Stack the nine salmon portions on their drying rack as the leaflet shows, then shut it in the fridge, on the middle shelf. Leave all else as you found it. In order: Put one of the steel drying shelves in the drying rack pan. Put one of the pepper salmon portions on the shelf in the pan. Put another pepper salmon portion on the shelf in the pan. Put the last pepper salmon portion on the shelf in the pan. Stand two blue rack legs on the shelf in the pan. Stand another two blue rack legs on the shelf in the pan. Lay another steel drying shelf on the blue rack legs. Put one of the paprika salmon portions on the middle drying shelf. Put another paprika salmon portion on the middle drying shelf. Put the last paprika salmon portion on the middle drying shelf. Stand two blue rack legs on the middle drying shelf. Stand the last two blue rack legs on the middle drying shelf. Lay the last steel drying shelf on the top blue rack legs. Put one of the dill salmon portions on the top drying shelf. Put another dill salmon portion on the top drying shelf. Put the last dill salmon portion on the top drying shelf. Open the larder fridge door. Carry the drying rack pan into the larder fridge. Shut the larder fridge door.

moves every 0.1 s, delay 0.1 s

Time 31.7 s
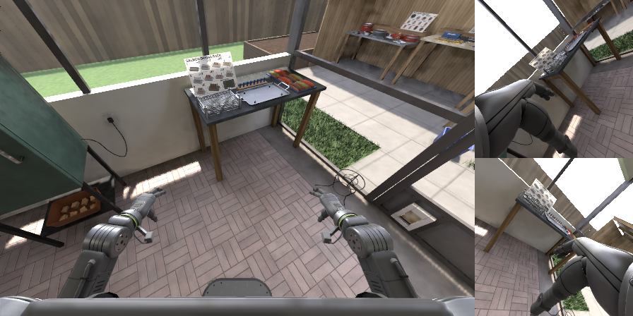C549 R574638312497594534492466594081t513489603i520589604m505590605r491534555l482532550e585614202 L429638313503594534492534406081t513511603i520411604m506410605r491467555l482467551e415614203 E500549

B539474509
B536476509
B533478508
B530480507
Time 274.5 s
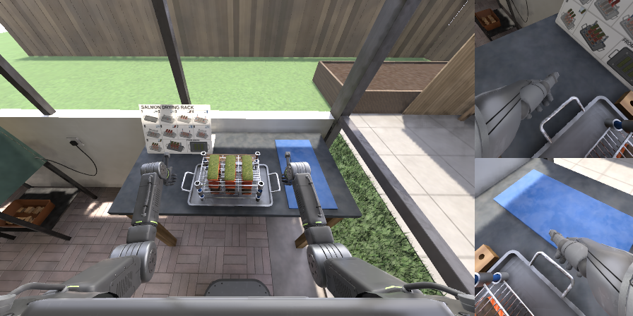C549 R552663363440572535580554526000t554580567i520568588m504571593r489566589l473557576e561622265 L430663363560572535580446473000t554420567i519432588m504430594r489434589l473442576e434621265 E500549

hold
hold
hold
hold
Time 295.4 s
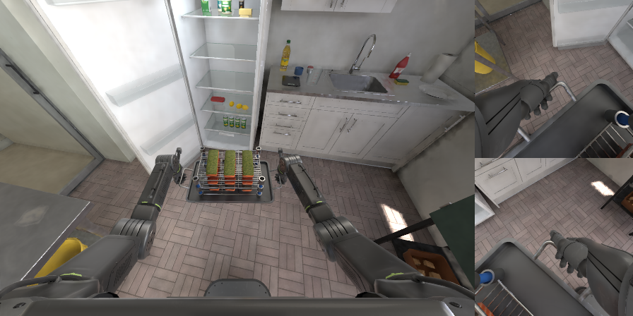C549 R546669367437574524578561517000t553581567i519567586m504560587r489557583l474555573e567614278 L440669368563574522577439482000t554419567i519433586m504441586r489443583l473444574e432613278 E500549

B535512495
B539514494
B543515494
B546516494
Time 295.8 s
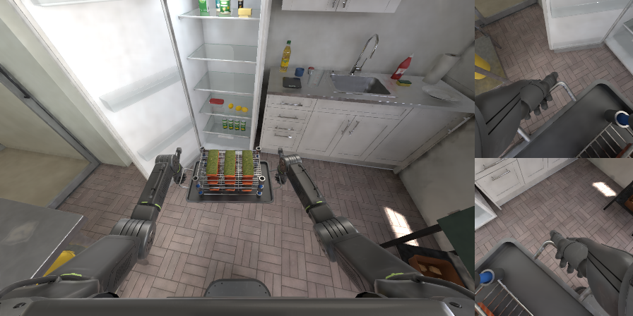C549 R546670367437574523578561517000t553581567i519567586m504560587r489557583l474555573e567614276 L440669368563574522577439482000t554419567i519433586m504441586r489443583l473444574e432613276 E500549

B549517493
B552517492
B554518492
B555519492
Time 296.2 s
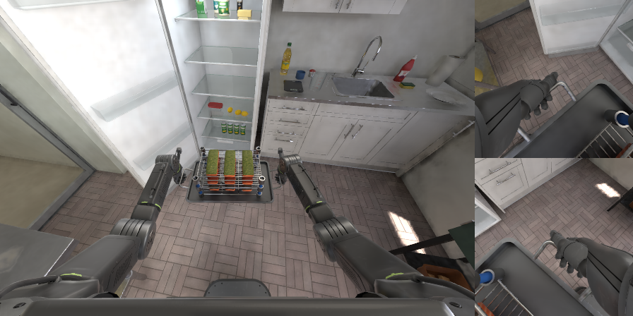C549 R546670367437574523578561517000t553581567i519567586m504560587r489557583l474555573e567614276 L440670368563574522577439482000t554419567i519433586m504441586r489443583l473444574e433613276 E500549

B555519492
B555518492
B554518492
B553518492
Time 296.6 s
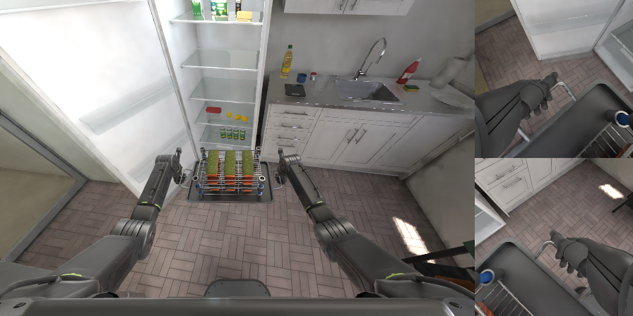C549 R546670366437574523578561517000t553581567i519567586m504560587r489557583l474555573e567614275 L440670367564574522577439482000t554419567i519433586m504441586r489443583l473444574e433613276 E500549

B552518492
B549517492
B546516493
B543515494
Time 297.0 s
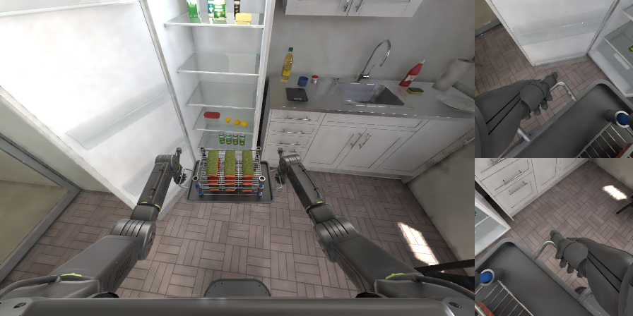C549 R546670366437574523578561517000t553581567i519567586m504560587r489557583l474555573e567614275 L440670367563574522577439482000t554419567i519433586m504441586r489443583l474444574e433613275 E500549

B539513494
B534512495
B529510496
B524508496
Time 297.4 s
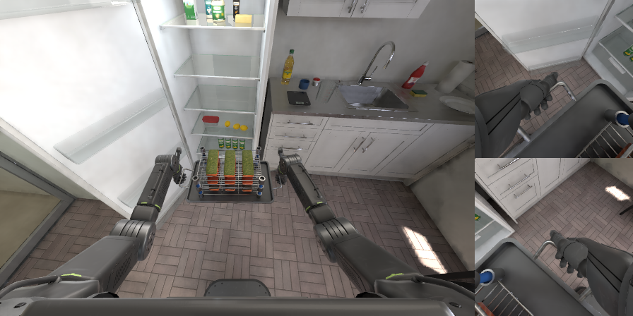C549 R546670366437574523578561517000t553581567i519567586m504560587r489557583l474555573e568614274 L440670367564574522577439482000t554419567i519433586m504441586r489443583l474444574e433613275 E500549

B519507497
B514505498
B509503499
hold
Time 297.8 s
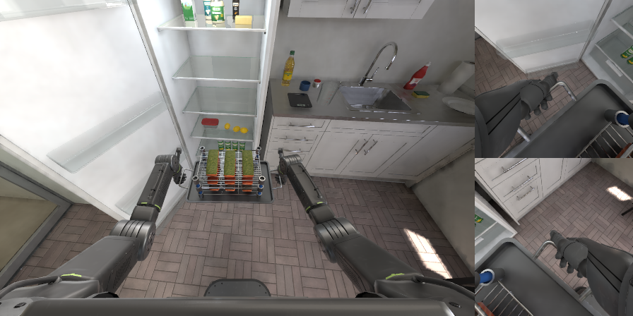C549 R546670366437574523578561517000t553581567i519567586m504560587r489557583l474555573e568614275 L440670367564574522577439482000t554419567i519433586m504441586r489443583l474444574e433613275 E500549

hold
hold
hold
hold
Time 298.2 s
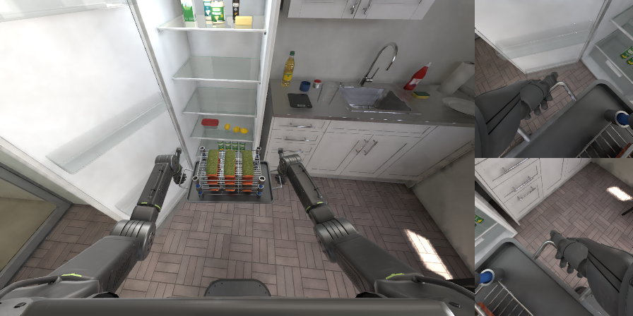C549 R546669366437574523578561517000t553581567i519567586m504560587r489557583l474555573e567614275 L440669367563574522577439482000t554419567i519433586m504441586r489443583l474444574e432613275 E500549

hold
R501494497500500500500 L499493497500500500500
B501500500
R502493495 B506500500
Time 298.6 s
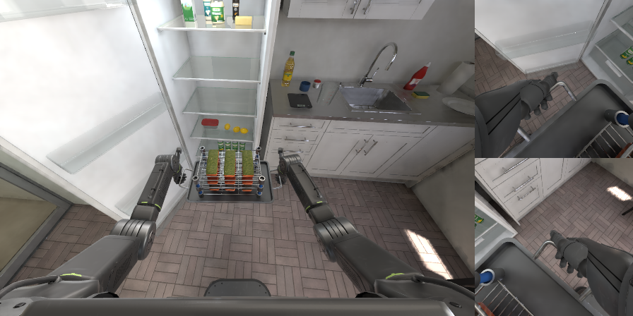C549 R546670366437574523577561517000t553581567i519567586m504560587r489557583l474555573e567614275 L440670367564574522577439482000t554419567i519433586m504441586r489443583l474444574e432613275 E500549

B513500500
B521500500
B527501500
B533501500
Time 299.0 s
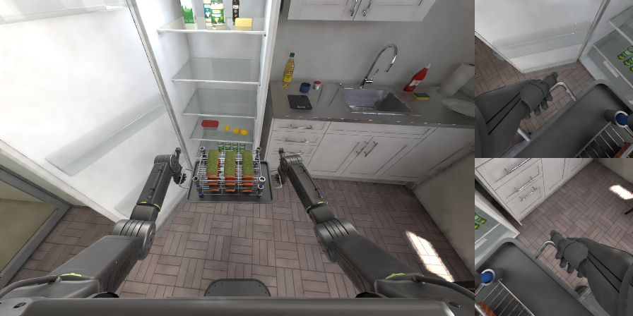C549 R546669367436573524577562517000t553581567i519567586m504560587r489557583l474555573e567614278 L440669368565573522576438481000t554419567i519433586m504441586r489443583l473444574e432613278 E500549

B539500500
B544500500
B548501500
B550501500
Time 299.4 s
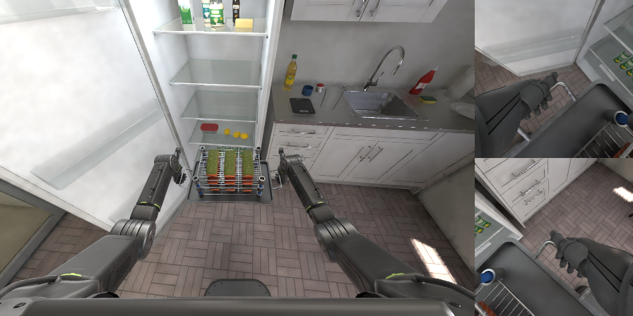C549 R546669366436573523577562517000t553581567i519567586m504560587r489557583l474555573e568614276 L440669368565573522576438482000t554419567i519433586m504441586r489443583l473444574e432613276 E500549

B552501500
B553501500
B553501499
L499494496 B552500499
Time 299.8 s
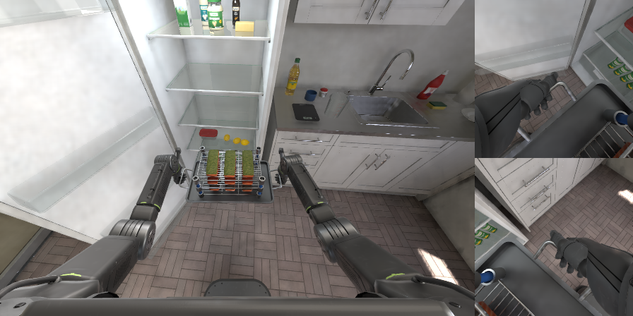C549 R546669366436573523576562517000t553581567i519567586m504560587r489557583l474555573e568614275 L440669367565573522576438482000t554419567i519433586m504441586r489443583l473444574e432613276 E500549

B550500500
B547501500
B542501500
B537501500
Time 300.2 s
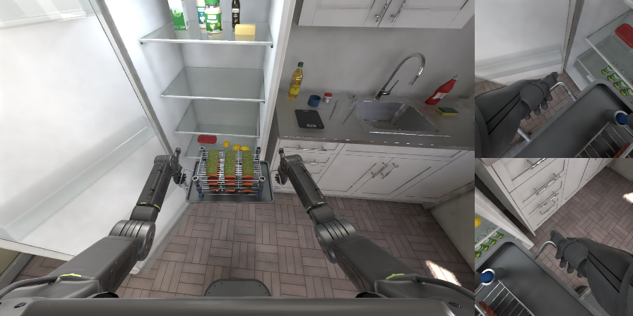C549 R546669366436573523576562517000t553581567i519567586m504560587r489557583l474555573e567614274 L440669367565573522576438482000t554419567i519433586m504441586r489443583l474444574e432613275 E500549

B532500500
B526500500
B518500500
B511500500
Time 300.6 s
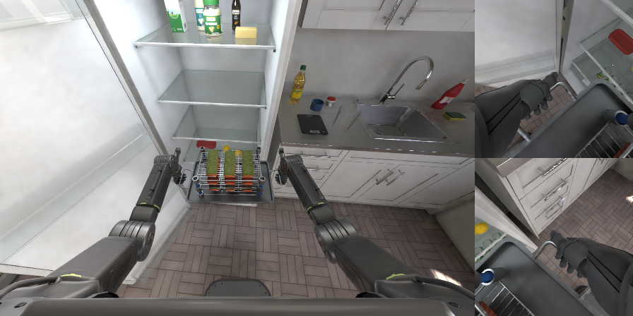C549 R546669365436573523577562517000t553581567i519567586m504560587r489557583l474555573e568614274 L440669366565573522576438482000t554419567i519433586m504441586r489443583l474444574e432613274 E500549

hold
hold
hold
hold
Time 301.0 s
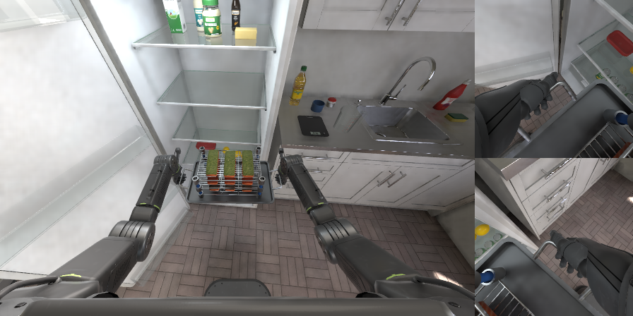C549 R546669365436573523576562517000t553581567i519567586m504560587r489557583l474555573e568614274 L440669366565573522576438482000t554419567i519433586m504441586r489443583l474445574e432614274 E500549

hold
R502494498500500500500 L499494498500500500500
hold
R495495492501500497500 L493495492501500503500
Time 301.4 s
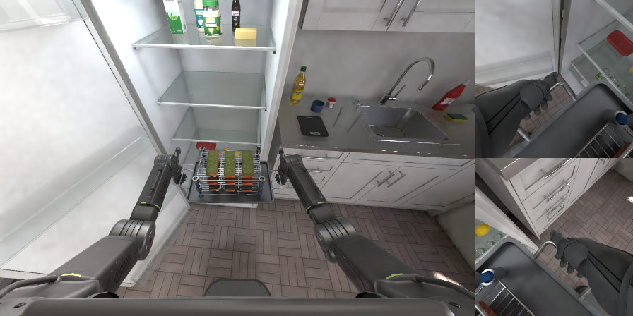C549 R546669366435572523576563517000t553581567i519567586m504560587r489557583l474555573e568614275 L440669367565572522576437482000t554419567i519433586m504441586r489443583l474444574e432613275 E500549

R486498486501500493500e497501500 L484498487501500508500
R477502482502500490500e497502500 L476502483502500511500
R474503482502501488500e497500501 L472503482502500512500
R473504482502500488500e495500503 L472504482502500512500
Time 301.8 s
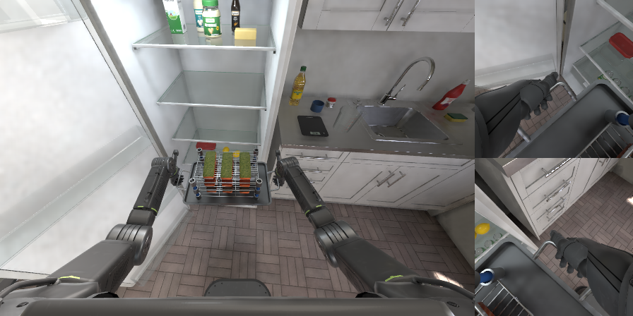C549 R542671363438575524578559518000t553581567i519566586m504560587r489557583l474555573e567615273 L435671365562575523578441481000t554419567i519433586m504441586r489443583l474445574e430615272 E500549

R474503482502500488500e494499505 L472503483502500512500
R475503482502500489500e493498507 L473503483502500513500
R476503482501500489500e491497509 L473503483502501513500
R476504482501500489500e486498508 L473504483502501513500
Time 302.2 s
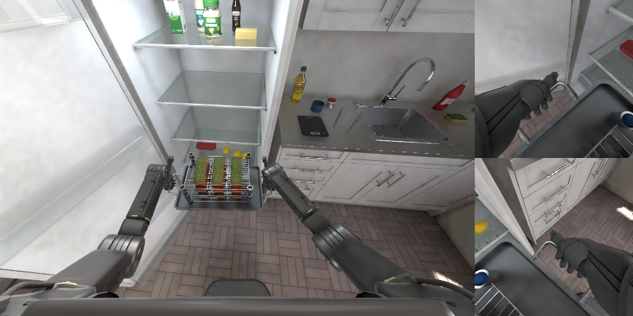C549 R532674358448581527585549519000t553581567i519566586m504560587r489557583l474555573e567616272 L426674360553581525585451479000t554419567i519434586m504441586r489443583l474445574e426617266 E500549

R475503482501500488500e479500507 L473503483502500512500
R474504481502500488500e476501504 L473503482502500512500
R475503481502500488500e474501504 L474503482502500512500
R481501485501500491500e478500504 L480501486501500510500
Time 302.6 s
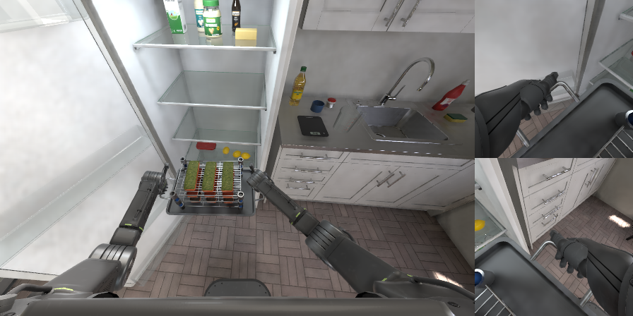C549 R523678353458586529590538520000t553581567i519565586m504560587r489557583l474555573e562616273 L416678355542586527590463477000t554419567i519434586m504441586r489443583l474445574e422618261 E500549

Re484498505
L497494496500500504500
L501493497
R503494497
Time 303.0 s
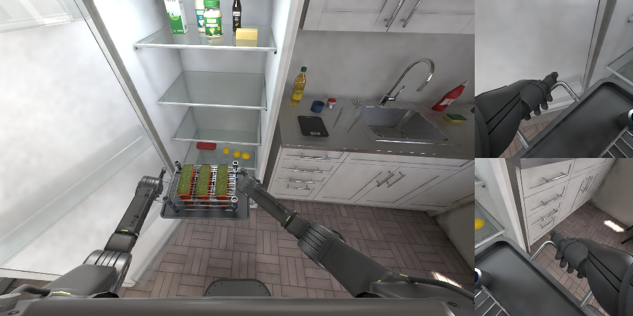C549 R518680351463588530593532520000t553581567i519565586m504560587r489557583l474554573e558617273 L411680353537589529592469477000t554419567i519434586m504441586r489443583l474445574e421619258 E500549

hold
B502500500
B509500500
B519500500
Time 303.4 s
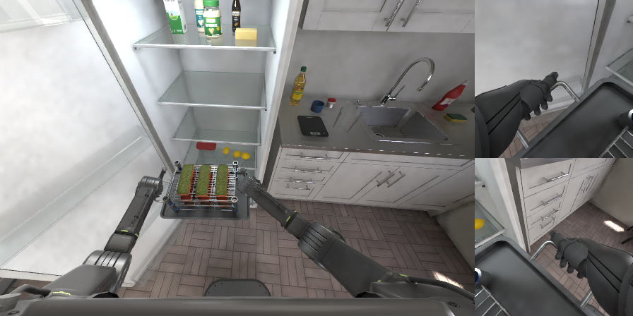C549 R518680351463588530593532520000t553581567i519565586m504560587r489557583l474554573e558617273 L411680352536589529592470477000t554419567i519435586m504441586r489443583l474445574e421619258 E500549

B529500500
B537500500
B544500500
B548500499
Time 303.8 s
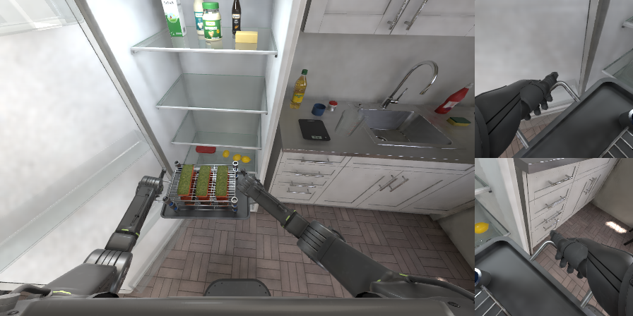C549 R518680352463588530593532520000t553581567i519565585m504560587r489557583l474554573e557617275 L411680354536589529592470477000t554419567i519435586m504441586r489443583l473445574e421619260 E500549

B550500499
B550500500
B548500500
B543500500
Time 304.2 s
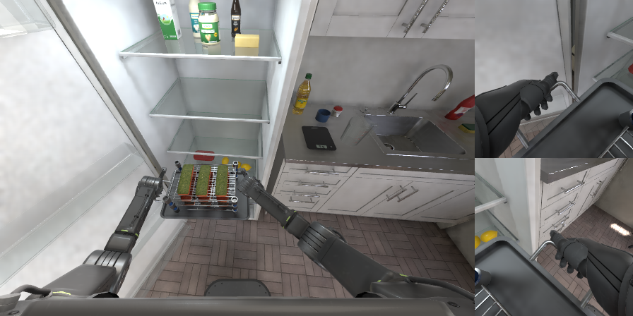C549 R518680350463588530593532520000t553581567i519565585m504560587r489557583l474554573e558617273 L411680352536589529592470477000t554419567i519435586m504441586r489443583l474445574e421619258 E500549

B536500500
B527500500
B517500500
B508500500
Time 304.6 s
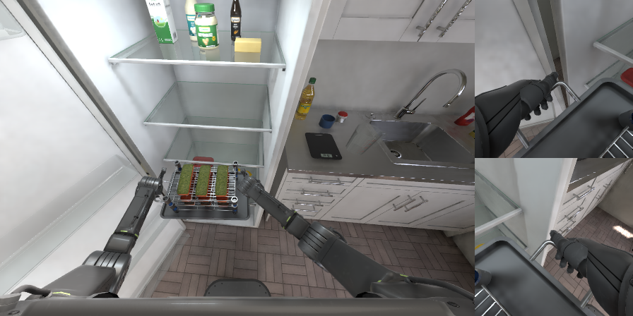C549 R518680349463588529593532520000t553581567i519565586m504560587r489557583l474554573e558617271 L411680351536589528592470477000t554419567i519435586m504441586r489443583l474445574e421619256 E500549

B507500500
B514500500
B524500500
B534500500
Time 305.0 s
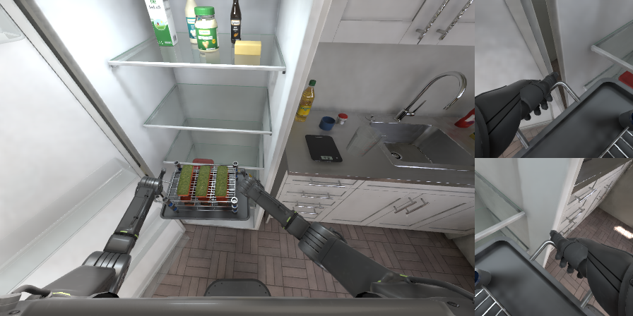C549 R518679351463588530593532520000t553581567i519565585m504560587r489557583l474554573e558617275 L411679353536588529592470477000t554419567i519435586m504441586r489443583l473445574e421619260 E500549

B542500500
B547500500
R502494496 B550500500
B550500500
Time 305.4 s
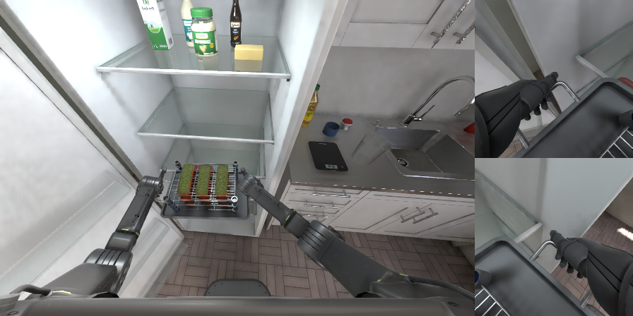C549 R518680351463588530593532520000t553581567i519565585m504560587r489557583l474554573e557617273 L411680353536589529592470477000t554419567i519435586m504441586r489443583l474445574e421618258 E500549

B547500500
B543500500
B537500500
B528500500
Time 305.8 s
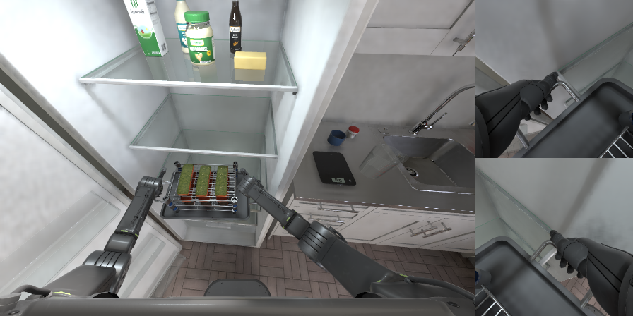C549 R518680350463588530593532520000t553581567i519565586m504560587r489557583l474554573e558617272 L411680352536589529592470477000t554419567i519435586m504441586r489443583l474445574e421619257 E500549

B518500501
B508500501
hold
hold
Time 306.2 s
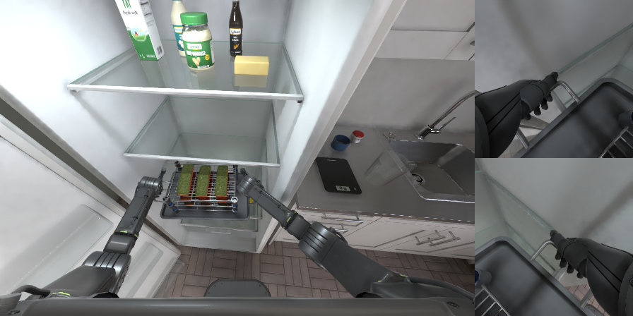C549 R518680349463588529593532520000t553581567i519565586m504560587r489557583l474554573e558617271 L411680351536589528592470477000t554419567i519435586m504441586r489443583l474445574e420619255 E500549

hold
L501495500
hold
hold
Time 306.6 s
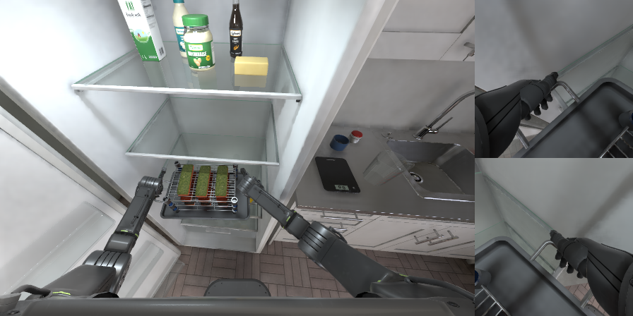C549 R518680351463588530593532520000t553581567i519565586m504560587r489557583l474555573e558617274 L411680353536589529592470477000t554419567i519435586m504441586r489443583l474445574e421619259 E500549

hold
hold
hold
hold
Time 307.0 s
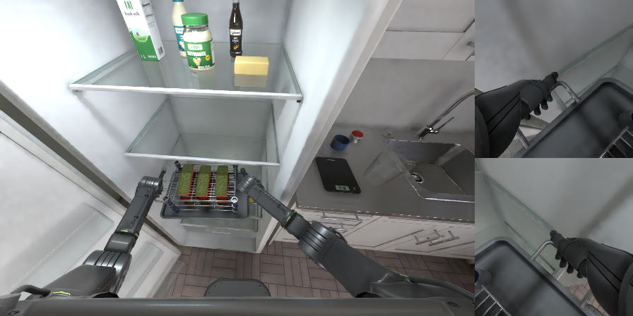C549 R518680350463588530593532520000t553581567i519565586m504560587r489557583l474555573e558617273 L411680352536589529592470477000t554419567i519435586m504441586r489443583l474445574e421619258 E500549

hold
R503494501500501500500 L501493505500501500500
R503494504500502500500 L502493512500502501500
R504494506500503499500 L503493518500503502500
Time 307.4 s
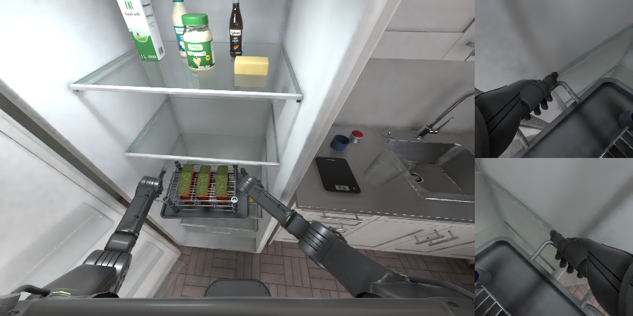C549 R518680351463588530592532520000t553581567i519565586m504560587r489557583l474555573e558617273 L411680353537588529592469476000t554419567i519435586m504441586r489443583l474445574e421618259 E500549

R504495508500503497500 L503493520500503503500
R504495508500503497500 L503494520500503503500
R502500509500503497500 L503499520500503503500
R502500508500503497500t501500500i500499500m500502502r500502502l500500501 L503499519500503504500i500501500m500498502r500498502l501500500
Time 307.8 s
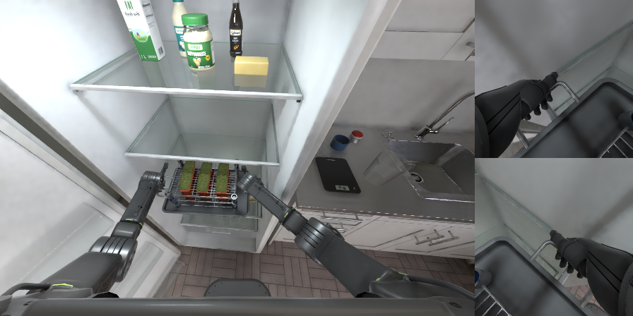C549 R519680354464587532593533517000t553581567i519565586m504560587r489557583l474555573e555616275 L412680360538588528591469473000t554419567i519435586m504441586r489443583l473445574e423616267 E500549

R502500506i500501501m500507504r500506504l500501502 L503498516500503504500i500499501m500493505r500494504l500499502
R502499503500502497500i501502502m500510506r500508506l500503502 L503498511i501498502m500490506r500492505l500498502
R503502500500501497500i501501501m500508504r500507504 L502502505501502503500i501499501m500491504
R502504499l500502501 L501505500501501502500m500495502r500497502l500498501
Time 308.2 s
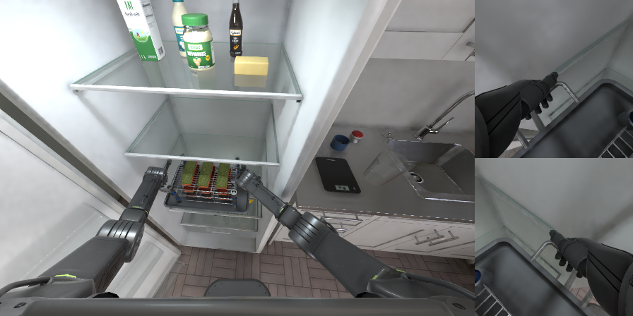C549 R519682358465588533594532514000t554581567i518568588m504566591r489562587l473556576e551613278 L412682368538589527591470470000t554419567i519432588m504434591r489437587l473444576e426611276 E500549

R502506498501500498500 L501506498l500499501
L501506498
L501504498500500501500
R501501499l500499500
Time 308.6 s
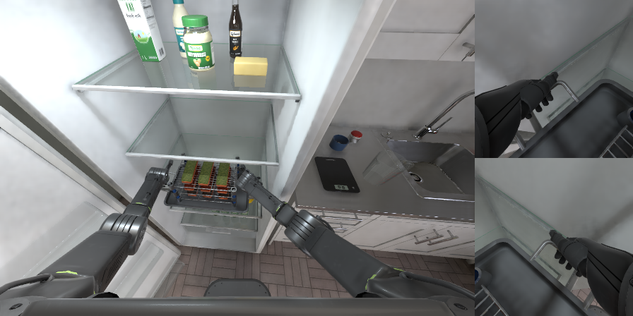C549 R519684360467588534594530514000t554581567i519568588m504570593r489566589l473558576e548613281 L412684370537589527591472468000t554419567i520432588m504429593r489434589l473442577e427610280 E500549

L501499498
hold
hold
hold
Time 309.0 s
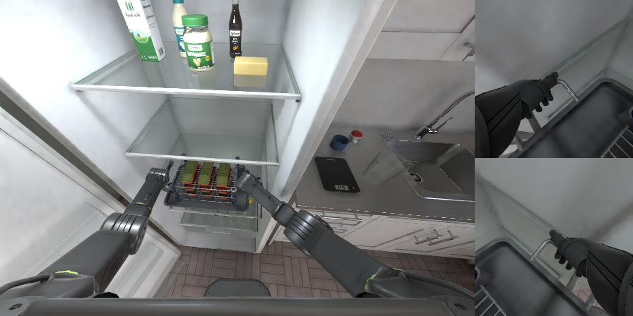C549 R519685359467588534594530514000t554581567i519568588m504570593r489566589l473557577e548613281 L412685369537589527591472468000t554419567i520432588m504429593r489434589l474442577e428610280 E500549

hold
R501498498
hold
L501497498
hold
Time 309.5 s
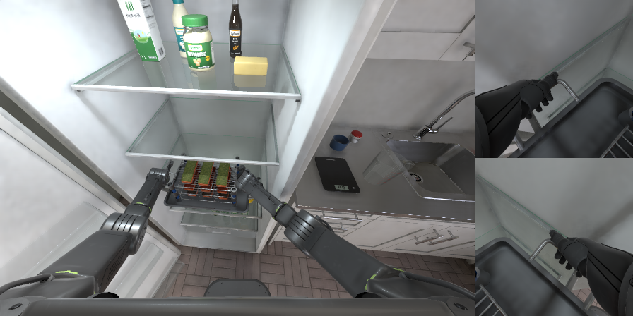C549 R519685359467588534595530514000t554581567i519568588m504570593r489566589l473557577e548613280 L412685369537589527591472468000t554419567i520432588m504429593r489434589l474442577e428610280 E500549

hold
hold
R507498499500500499500 L495498500501500501500
R511498497500500497500 L489498498501500503500
